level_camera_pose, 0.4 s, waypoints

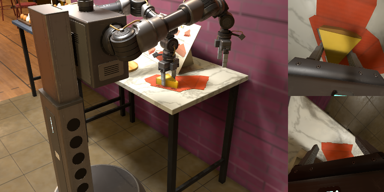R 394 566 1478, 0 100 0, -2 0 -100, 110. L 119 676 1475, 0 100 0, 76 0 65, 64. Base. Camera 1497, -1 46 89, 100 2 0
R598642620500600500498500400110 L530669619500600500576500565064 B500500500

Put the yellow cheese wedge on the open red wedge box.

L530669619500600500576500565082
